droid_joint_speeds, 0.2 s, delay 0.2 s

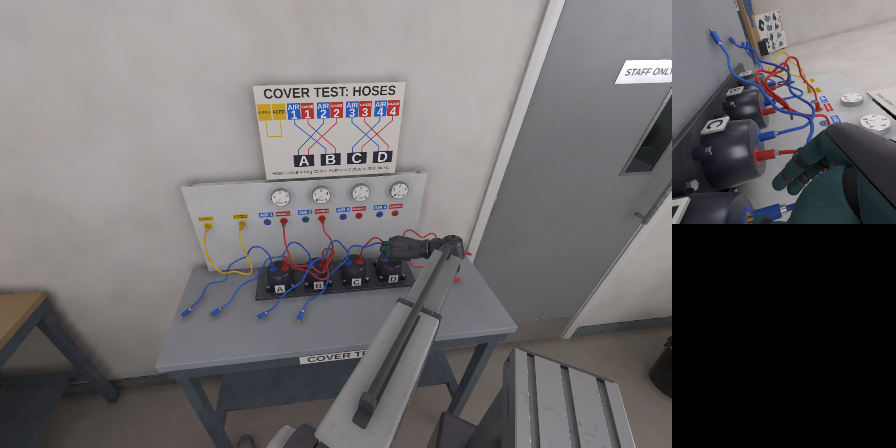R joints 96 81 250 67 -90 -138, 171 -736 972, 54 -40 -73, 81 47 34, 29, tips 22 26 122, 21 67 123, 4 74 122, -12 73 119, -24 57 104. Torso joints 699. Base. Head -64 35. Camera -10 89 1696, 35 -74 -58, -90 -43 0

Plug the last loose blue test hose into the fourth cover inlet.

[-0.14, 0.15, 0.027, -0.52, 0.04, 0.27, 0.69, 0.000, 0.000, 0.000, 0.000, 0.000, 0.000, 0.000, 0.000, 0.000, 0.000, 0.000, 0.000, -0.002, 0.016, 0.006, 0.000, 0.000, 0.000, 0.00, 0.00, 0.00]
